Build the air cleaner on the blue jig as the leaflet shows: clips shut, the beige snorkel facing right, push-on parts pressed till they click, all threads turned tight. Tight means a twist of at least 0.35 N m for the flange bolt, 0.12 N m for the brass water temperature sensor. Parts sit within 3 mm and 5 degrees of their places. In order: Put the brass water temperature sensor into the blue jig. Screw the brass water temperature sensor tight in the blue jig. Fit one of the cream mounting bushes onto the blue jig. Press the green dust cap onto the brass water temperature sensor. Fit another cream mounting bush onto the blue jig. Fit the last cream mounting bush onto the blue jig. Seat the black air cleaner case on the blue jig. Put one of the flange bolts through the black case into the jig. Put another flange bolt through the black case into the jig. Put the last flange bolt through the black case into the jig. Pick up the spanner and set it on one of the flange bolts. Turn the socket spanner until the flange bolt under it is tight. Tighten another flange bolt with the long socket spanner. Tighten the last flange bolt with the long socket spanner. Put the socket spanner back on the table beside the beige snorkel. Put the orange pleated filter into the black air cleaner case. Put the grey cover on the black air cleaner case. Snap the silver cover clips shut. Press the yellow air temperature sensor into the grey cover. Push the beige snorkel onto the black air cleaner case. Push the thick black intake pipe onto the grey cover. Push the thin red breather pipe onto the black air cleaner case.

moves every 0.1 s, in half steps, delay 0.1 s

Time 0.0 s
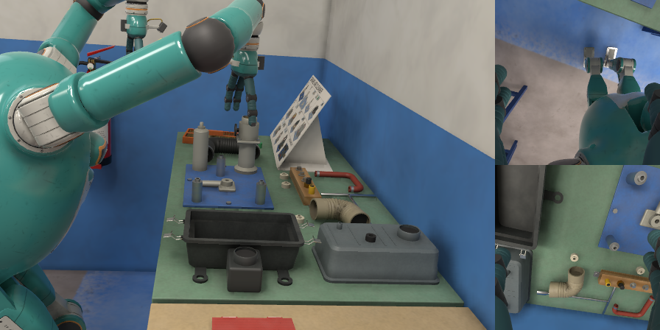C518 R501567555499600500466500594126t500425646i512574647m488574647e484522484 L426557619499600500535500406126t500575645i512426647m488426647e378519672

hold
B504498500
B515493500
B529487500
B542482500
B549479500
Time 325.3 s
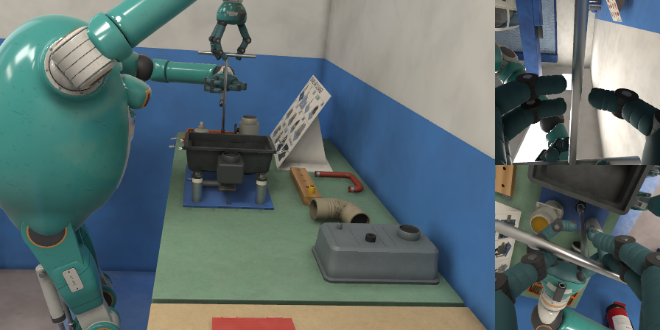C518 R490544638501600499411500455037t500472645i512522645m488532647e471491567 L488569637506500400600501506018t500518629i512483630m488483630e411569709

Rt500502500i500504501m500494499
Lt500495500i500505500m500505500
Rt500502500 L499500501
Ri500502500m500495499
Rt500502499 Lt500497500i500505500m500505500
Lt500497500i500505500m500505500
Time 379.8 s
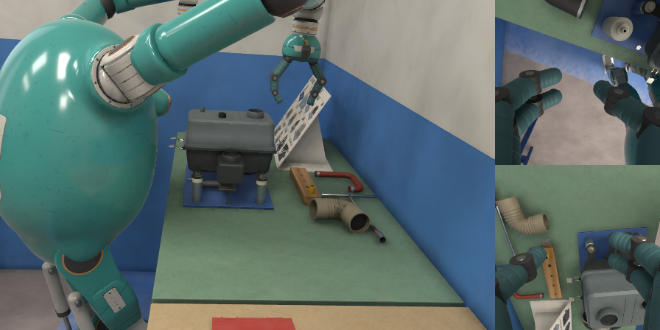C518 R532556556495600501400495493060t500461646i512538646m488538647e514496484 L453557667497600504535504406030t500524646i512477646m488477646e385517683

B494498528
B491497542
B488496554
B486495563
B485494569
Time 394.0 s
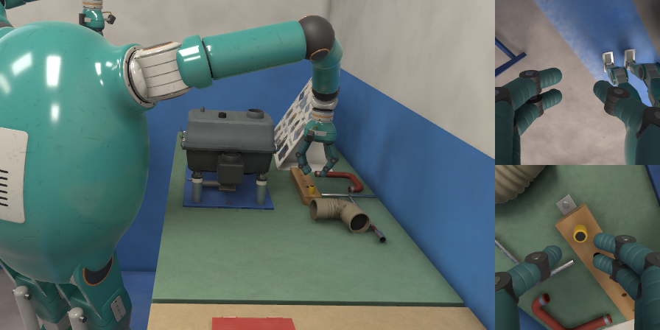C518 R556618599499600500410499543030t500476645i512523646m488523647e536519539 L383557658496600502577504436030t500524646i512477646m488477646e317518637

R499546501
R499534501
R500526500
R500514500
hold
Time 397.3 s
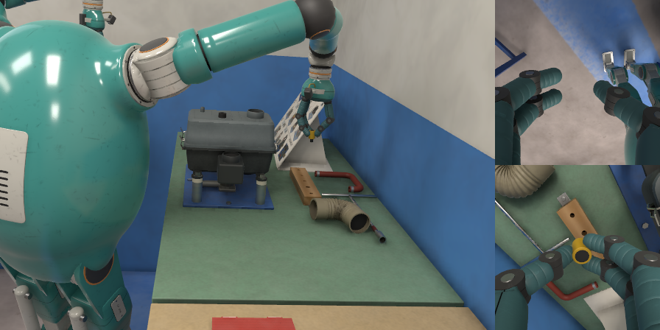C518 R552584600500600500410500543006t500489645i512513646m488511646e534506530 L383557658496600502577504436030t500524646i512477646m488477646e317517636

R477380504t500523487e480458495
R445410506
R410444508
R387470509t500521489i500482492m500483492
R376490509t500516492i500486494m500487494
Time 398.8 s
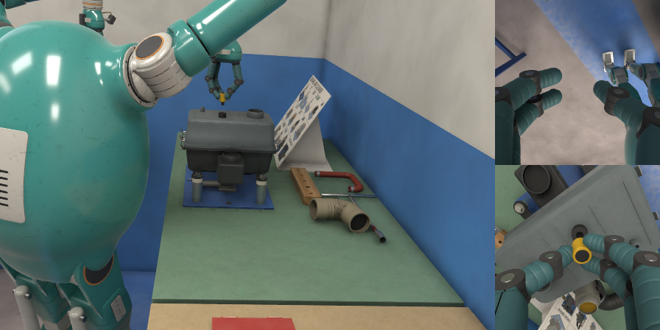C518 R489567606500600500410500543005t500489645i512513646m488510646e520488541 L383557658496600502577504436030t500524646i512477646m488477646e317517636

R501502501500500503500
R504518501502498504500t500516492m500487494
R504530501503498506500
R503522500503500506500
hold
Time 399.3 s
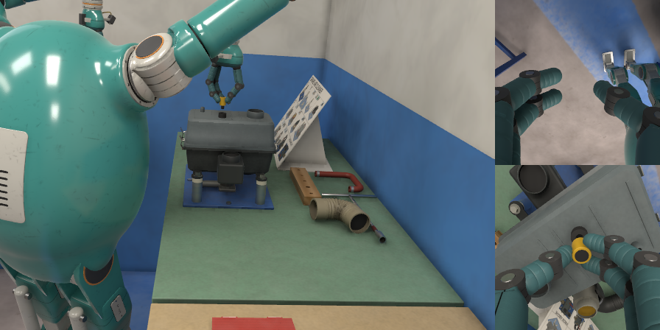C518 R489569606498600501409498542006t500489645i512513646m488510646e521490541 L383557658496600502577504436030t500524646i512477646m488477646e317517636

R500500500
hold
hold
R500504500
R500508500
R500510500
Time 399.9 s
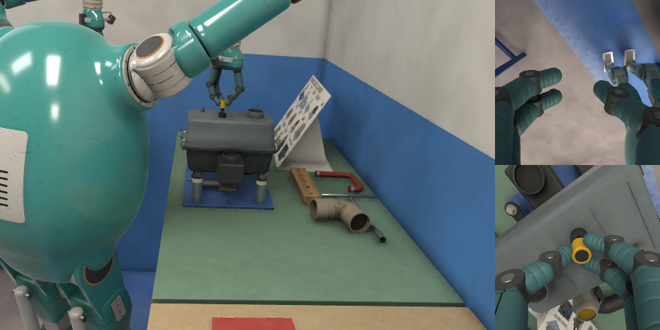C518 R489571606496600502410496542006t500489645i512513646m488510646e522491541 L383557658496600502577504436030t500524646i512477646m488477646e317517636

R500510500
R500512500
R500512500
R500510500
R500510500
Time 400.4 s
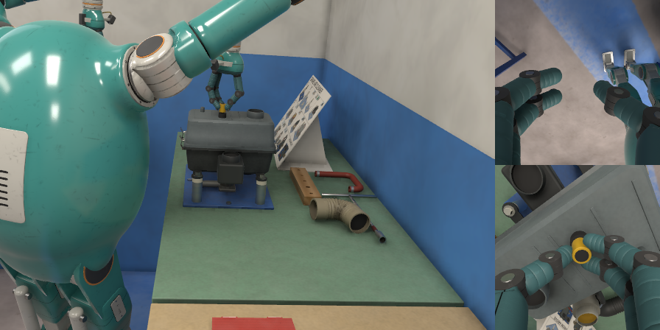C518 R489574606496600502410496542006t500489645i512513646m488510646e522492542 L383557658496600502577504436030t500524646i512477646m488477646e317517636

R500510500
R500500500t500519491i500484493m500486494
Rt500521489i500482492m500484493
hold
hold
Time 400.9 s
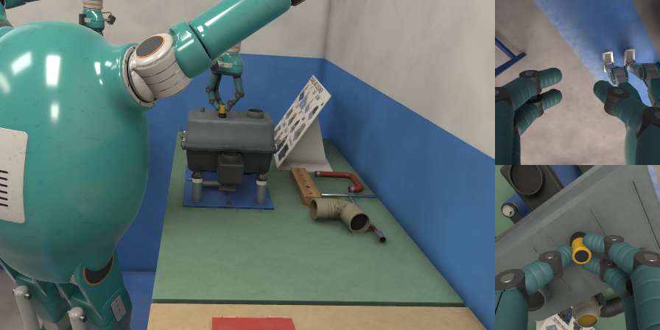C518 R489575606496600501410496542006t500489645i512513646m488510646e522492542 L383558658496600501577504436030t500524646i512477646m488477646e317517636

hold
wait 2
R501504499t500516493i500486494m500488495
R501508499
R501512499t500517491i500485493m500487494
R501516499t500520490i500483492m500485493
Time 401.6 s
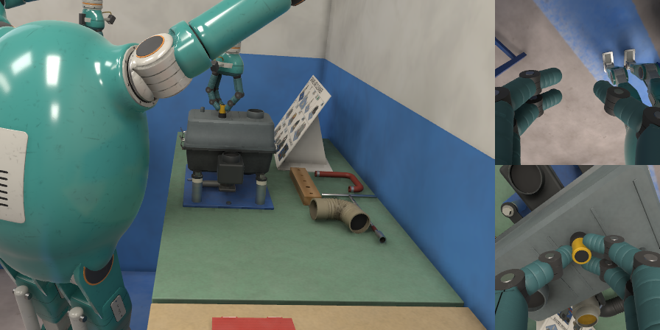C518 R489575606496600502410495542006t500489645i512513646m488510646e522492542 L383557658496600502577504436030t500524646i512477646m488477646e317517636

R501520499t500522488i500481491m500483492
R501522499t500523488i500480491m500482492
R501526499497500500500t500524487i500482493
R500500500500500500500m500482492 L501500501
R500500500499500499500
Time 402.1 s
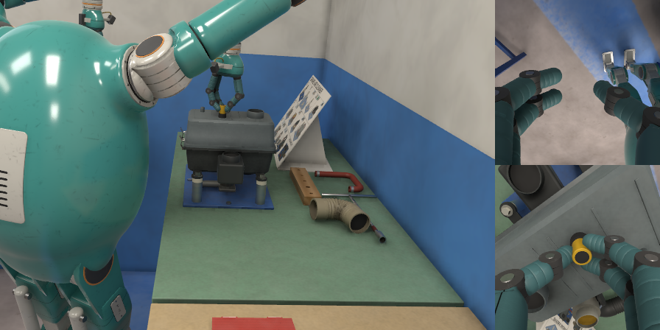C518 R489576606496600502410495542005t500489644i512513645m488510645e523493542 L383557657496600502577504436030t500524646i512477646m488477646e317517636

hold
R500502500500500500500
hold
hold
R499500499499500499500
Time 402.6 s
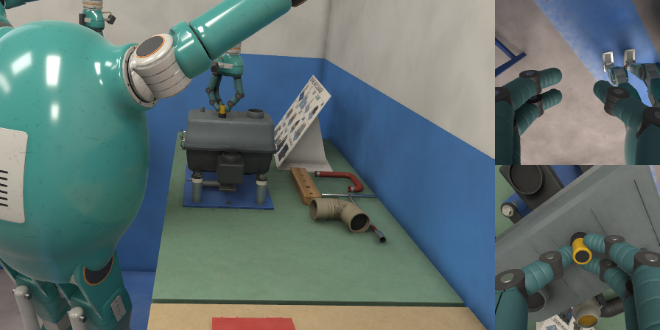C518 R489575606496600502410495542005t500490644i512513646m488510646e523493542 L383557658496600502577504436030t500524646i512477646m488477646e317517636

R499498499
R499496499
R499492499
R499490499
R499500499
Ri500480491m500481490
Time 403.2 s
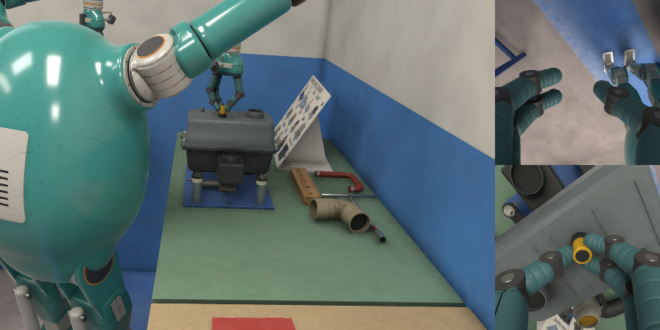C518 R489575606496600501410496542005t500490645i512514646m488510646e522492542 L383557658496600502577504436030t500524646i512477646m488477646e317517636

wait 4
Rt500517491i500486494m500486494
Rt500505498i500496499m500496499
Rt500499500i500501500m500501500
Rt500498500i500502500m500502500
Rt500497500i500503500m500503500
Rt500496500i500504500m500505500
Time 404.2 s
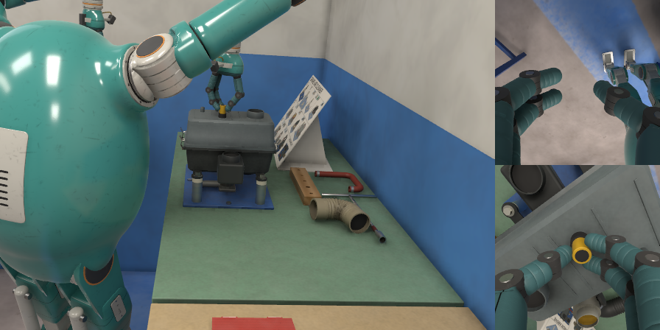C518 R489575606496600501410496543009t500487645i512515646m488512647e522492542 L383557658496600502577504436030t500524646i512477646m488477646e317517636

Rt500490500i500510500m500512500
Ri500508500m500512499
Ri500504500
Rm500502500
Ri500499500
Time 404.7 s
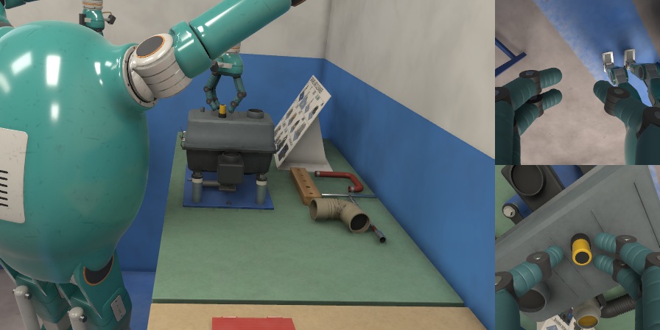C518 R489575606496600501410496542028t500478645i512524646m488523646e522492542 L383557658496600502577504436030t500524646i512477646m488477646e317517636

hold
hold
R514464494500508503500t500493500i500506500m500505500
R532430486502516504500t500485500i500514500m500514500
R563430474502532507500t500478500i500522500m500521500
R589454463500546511500t500480500i500521500m500521500
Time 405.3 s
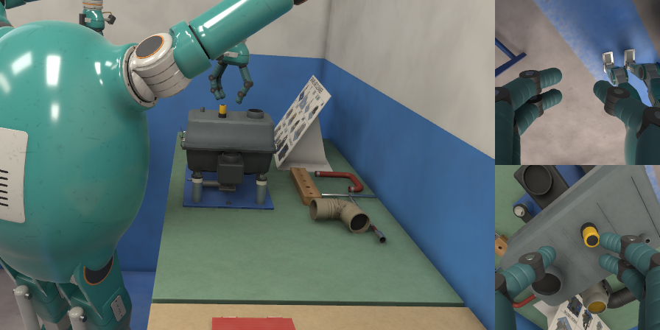C518 R494566604494600503414494550047t500467645i512532647m488532647e524491536 L383557658496600502577504436030t500524646i512477646m488477646e317517636

R605476456500554514500i500514500m500514500
R610490453500556514500
R610496453499556516500
R610498453499558516500t500499500
R609500454496556516500e507528446
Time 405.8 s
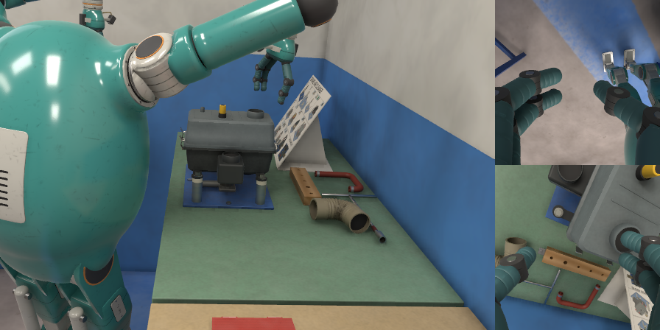C518 R522561592483598509451484586081t500451645i512549647m488549647e532500514 L383557658496600502577504436030t500524646i512477646m488477646e317517636

R612500454495556517500
R609500454495554517500
R609504454492554517500
R609506454491554519500
R605510456491552519500
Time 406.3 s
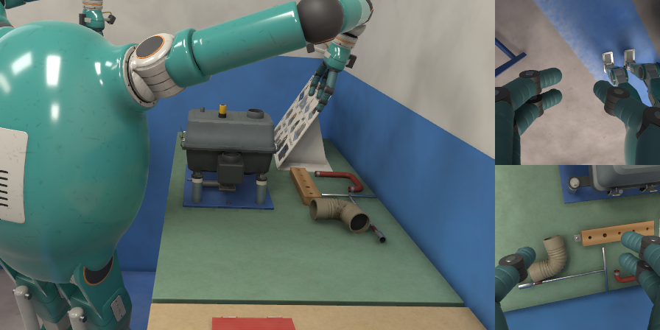C518 R552561579473595515504485599081t500450645i512549647m488549647e534508504 L383557658496600502577504436030t500524646i512477646m488477646e317517636

R596534459492548517500
R580562468492540514500
R557590477493528510500
R534606488497516506500
R525614491497512503500
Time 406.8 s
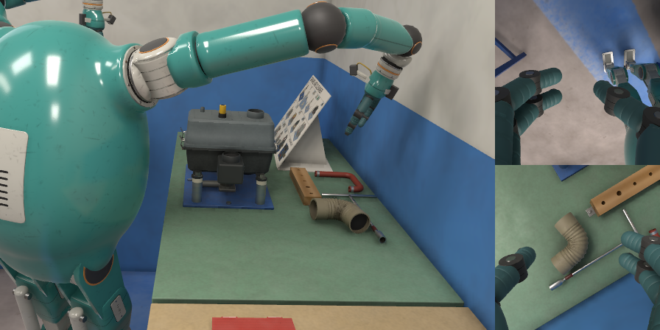C518 R573576570465592520541496591081t500450645i512549647m488549647e536512510 L383557658496600502577504436030t500524646i512477646m488477646e317517636

R525616488497512503500
R525616488497512506500
R522612491497512506500
R513606498497510503500
R501592501
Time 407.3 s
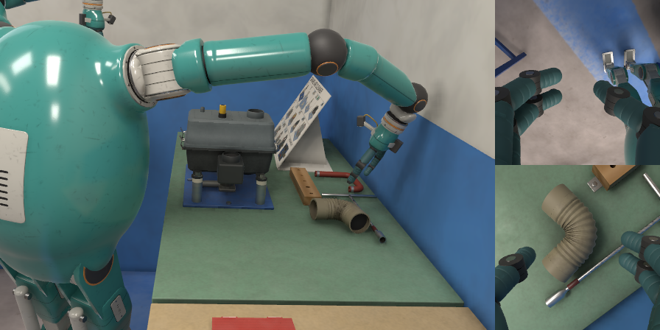C518 R579608567463591521551501586081t500450645i512549647m488549647e540525520 L383557658496600502577504436030t500524646i512477646m488477646e317517636

R497554503500504500500
hold
R500500500
hold
R499504501
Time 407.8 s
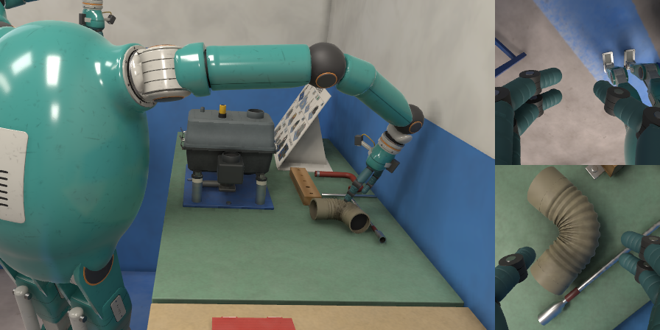C518 R579617567463590522553501585081t500450645i512549647m488549647e541532523 L383557658496600502577504436030t500524646i512477646m488477646e317517636

R489528509501498499500
R479552516500496497500
R479556516
R482546513
R486536509
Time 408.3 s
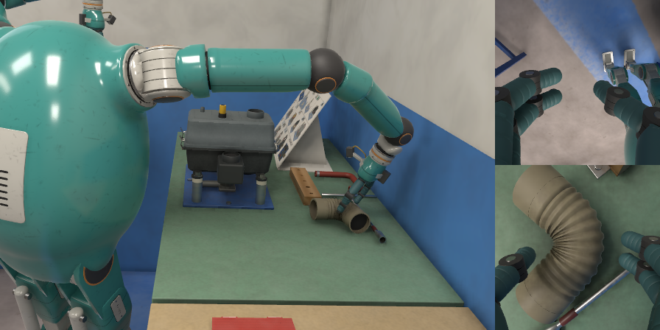C518 R575627570464591521551501586081t500450645i512549647m488549647e541535525 L383557658496600502577504436030t500524646i512477646m488477646e317517636

R489526506
R494514503
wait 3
Rt500505500i500495500m500495500
hold
Ri500495500m500495500
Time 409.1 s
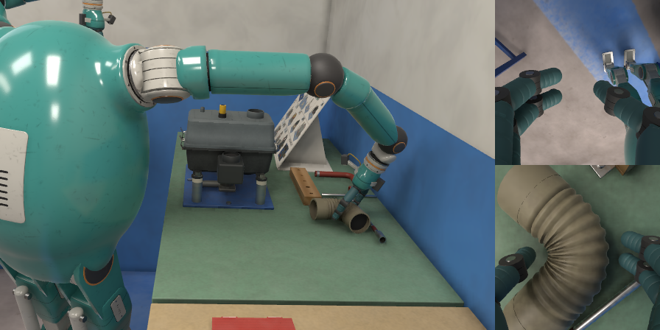C518 R574632571464591521551500586081t500450645i512549647m488549647e541537527 L383557658496600502577504436030t500524646i512477646m488477646e317517636

Rt500502500i500495500m500495500
Rt500502500i500495500m500495500
Ri500495500m500495500
Rt500505500i500495500m500495500
Rt500505500i500495500m500495500
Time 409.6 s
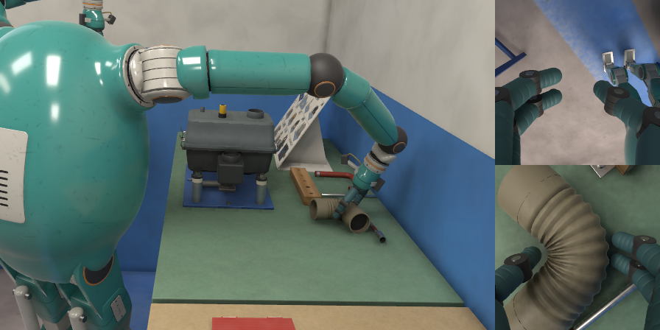C518 R574632571464591521551500586066t500456645i512540647m488540647e541537527 L383557658496600502577504436030t500524646i512477646m488477646e317517636

Rt500505500i500495500m500495500
Rt500505500i500495500m500495500
Rt500505500i500495500m500495500
Rt500505500i500495500m500495500
Rt500501500i500499500m500499500
Rt500516497i500488498m500488498
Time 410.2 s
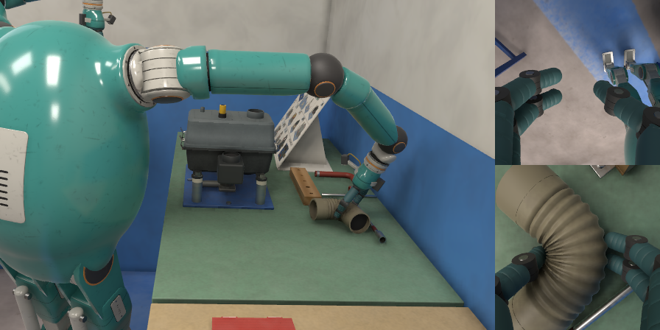C518 R574632571464591521551500586051t500464645i512533647m488533647e541537527 L383557658496600502577504436030t500524646i512477646m488477646e317517636

Rt500532490i500476493m500476493
Rt500542481i500467488m500467488
Rt500541482m500467488
Rt500541482i500466488m500465488
Rt500541482i500465488
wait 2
R497454500503496500500
R493408502504490498500
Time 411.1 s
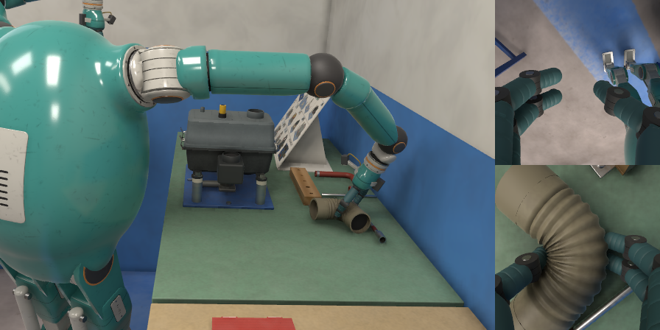C518 R574632571464591521551500586048t500467645i512532646m488532646e541537527 L383557658496600502577504436030t500524646i512477646m488477646e317517636

R487382505508480494500
R479380505510472493500
R478376506511468494500
R480378506511468494500
R480378506513468493500
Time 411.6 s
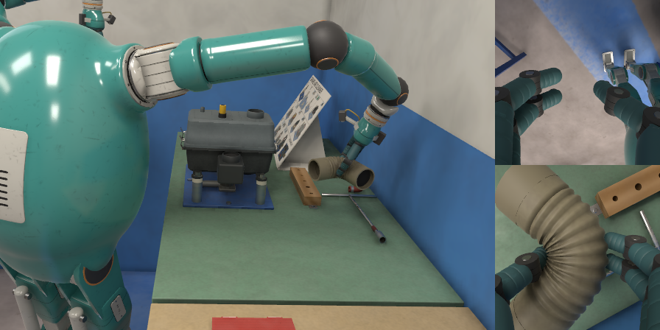C518 R570602572465591521533491594048t500467645i512532646m488532646e539521514 L383557658496600502577504436030t500524646i512477646m488477646e317517636

R478380506511468494500
R478378506513468495500
R479378508514468494500
R480384506513466493500e490476499
R480390506514460491500e489472506
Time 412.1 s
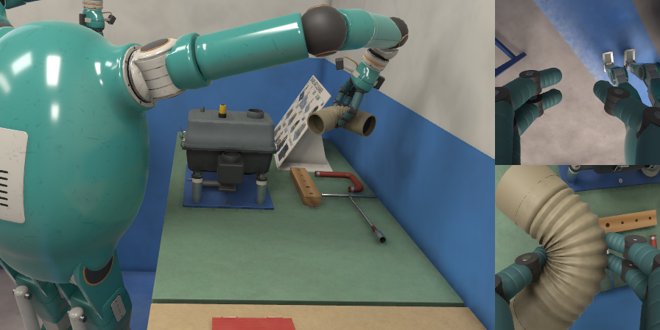C518 R564566575464591522500476597048t500467645i512532646m488532646e536513505 L383557658496600502577504436030t500524646i512477646m488477646e317517636

R475414506519448488500
R468446502524436487500
R459468500528430485500
R453482500528430485500
R453492500526430484500
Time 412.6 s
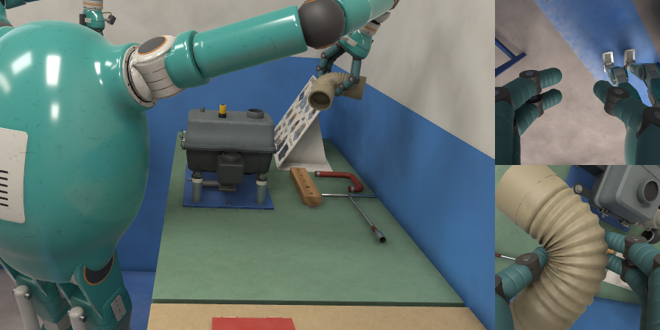C518 R555549575464591522446461575048t500467645i512532646m488532646e534510503 L383558658496600502577504436030t500524646i512477646m488477646e317517636

R459496500526432484500
R465498500528430485500
R469498498528430485500
R472500498526430484500
R473502499528430482500
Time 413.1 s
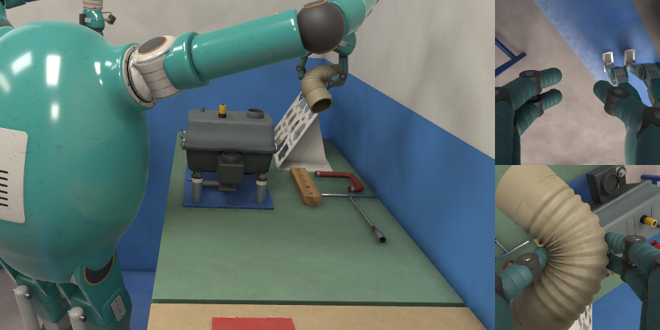C518 R544548575464591521409461514048t500467645i512532646m488532646e534511498 L383557658496600502577504436030t500524646i512477646m488477646e317517636

R473504499528430485500
R474504498526436486500
R486502498517458491500
R496500499
hold
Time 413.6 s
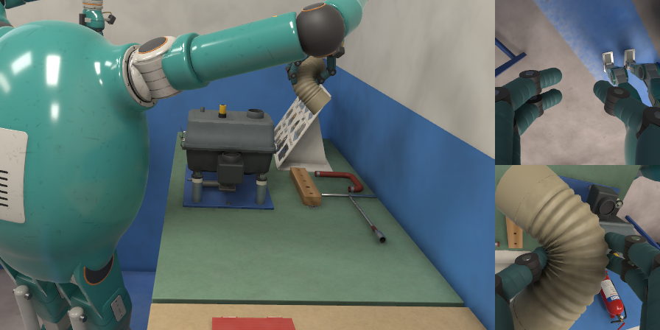C518 R539549575464591522412474461048t500467645i512532646m488532646e533512495 L383557658496600502577504436030t500524646i512477646m488477646e317517636

hold
R493502499511472494500
R483504498524442487500
R479506499528430482500
R482506502528430482500
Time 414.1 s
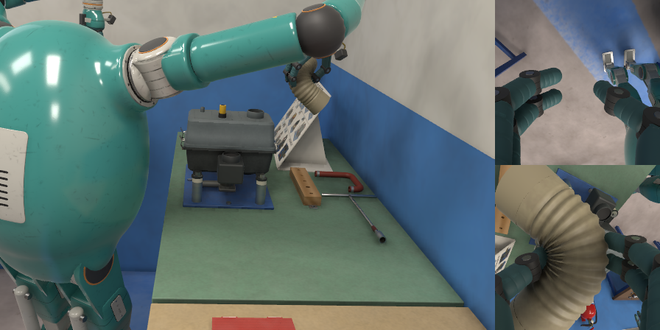C518 R536549575464591522425486435048t500467645i512532646m488532646e533513494 L383557658496600502577504436030t500524646i512477646m488477646e317517636

R482506505526430484500
R483506506528430485500
R485504510529430484500
R486504512529430484500
R486506515528430482500
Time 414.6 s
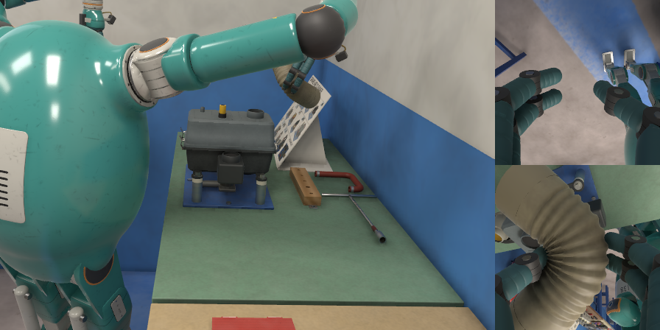C518 R532551577464591522482516403048t500467645i512532646m488532646e533513494 L383557658496600502577504436030t500524646i512477646m488477646e317517636

R488506516528430482500
R486506517526430484500
R484506517528432485500e499492513
R482504519529430484500e498490511
R484500520529430484500e500490514
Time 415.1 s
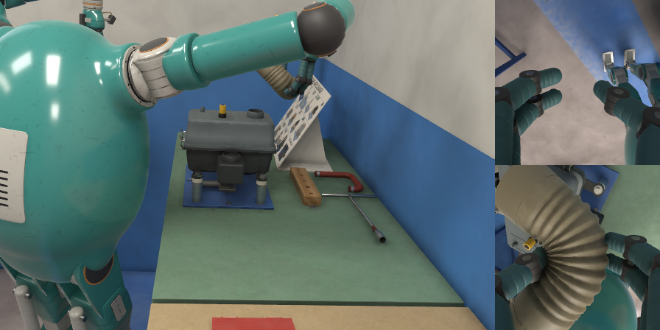C518 R528552581464591522547538420048t500467645i512532646m488532646e534512497 L383557658496600502577504436030t500524646i512477646m488477646e317517636

R482502522526430484500
R480500525528430482500
R478502526528430482500
R477500528528430485500
R475500529528430485500
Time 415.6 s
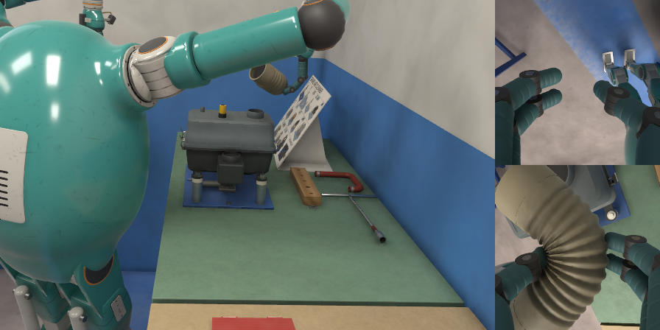C518 R523553587464591521587541471048t500467645i512532646m488532646e534510502 L383557658496600502577504436030t500524646i512477646m488477646e317517636

R474502530529432484500
R471504528529430484500e498492523
R470508526526430484500e499488524
R468510525526430484500
R467512524529430484500
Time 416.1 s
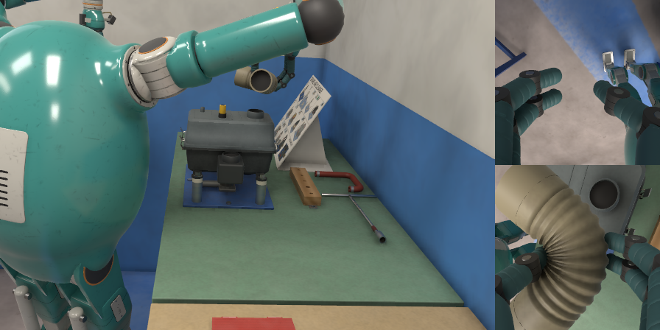C518 R515554596464591521585523547048t500467645i512532646m488532646e535508509 L383557658496600502577504436030t500524646i512477646m488477646e317517636

R464514524529430484500
R465514522526436484500
R478508515517460491500
R492502506
hold
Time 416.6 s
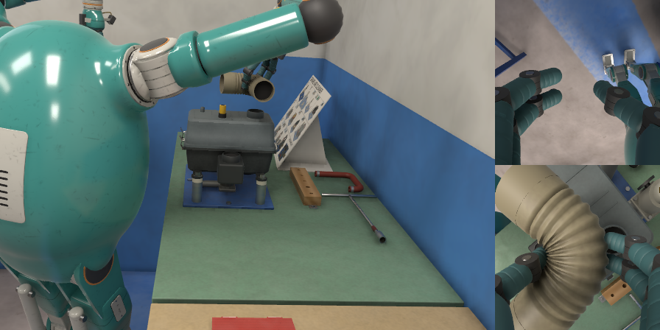C518 R507557601464591522552500586048t500467645i512532646m488532646e535508514 L383557658496600502577504436030t500524646i512477646m488477646e317517636

hold
B498501497
B492505487
B484510472
B475515458
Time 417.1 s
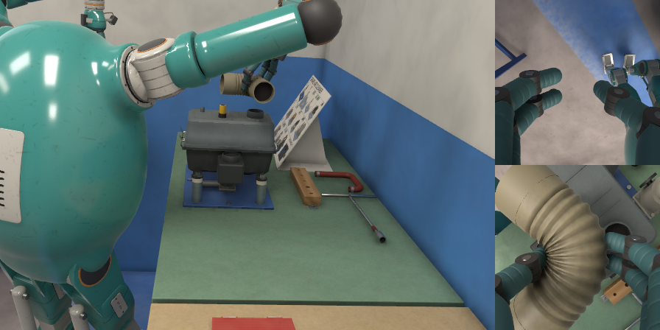C518 R507558599464591522553500585048t500467645i512532646m488532646e534508511 L385558658495600501576504435030t500524646i512477646m488477646e317517637

B469519446
R496498496 B464523437
B460526431
R497500500499498499500 B458527428
B459527428
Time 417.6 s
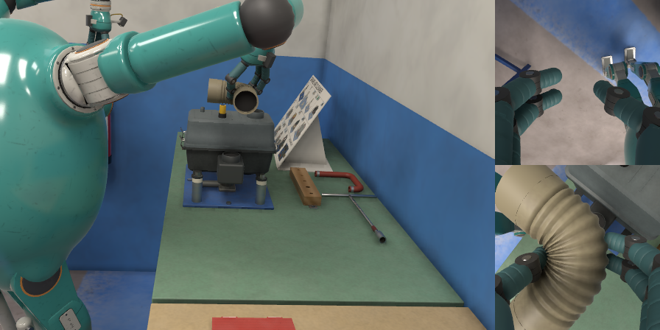C518 R500558566469590530570500572048t500467645i512532646m488532646e508508475 L392557649496600502561504421030t500524646i512477646m488477646e322517643

B461525431
B464523437
B470519447
B477515459
B484510472
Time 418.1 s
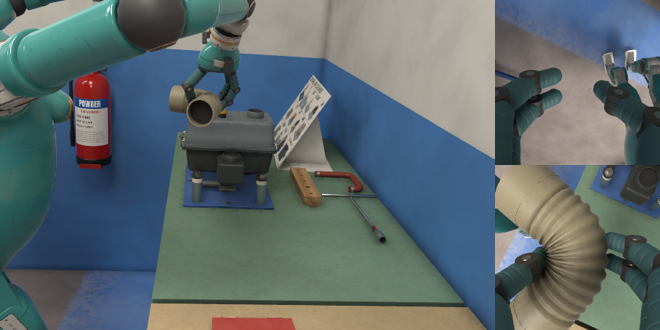C518 R482557529478591536585500553048t500467645i512532646m488532646e468508440 L398557636497600503540504408030t500524646i512477646m488477646e329517648

R506502503 B492504486
hold
hold
hold
hold
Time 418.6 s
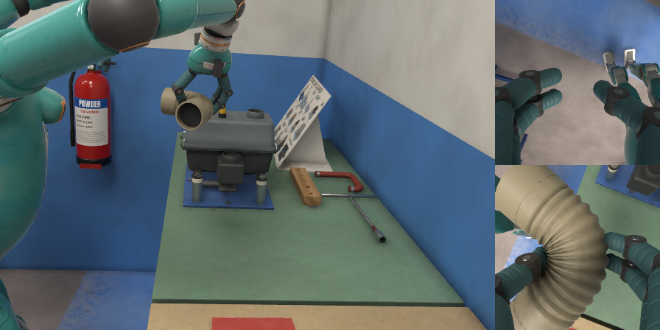C518 R478557522480591537587500549048t500467645i512532646m488532646e459508434 L400557634497600504535504406030t500524646i512477646m488477646e331517649

hold
hold
hold
R509504528505496477500
R519508556510490454500
